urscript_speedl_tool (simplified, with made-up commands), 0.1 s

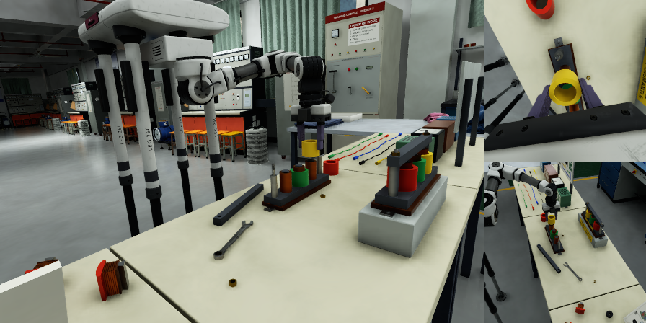R 199 174 838, 0 100 0, 72 0 -70, 52. Base. Camera 312, -2 25 97, 100 7 0

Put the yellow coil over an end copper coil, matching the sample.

speedl(in_tool([0.000, -0.001, 0.021, 0.00, 0.00, 0.00]), a=5)
rq_move(158)
set_base([0.000, 0.000, 0.00])
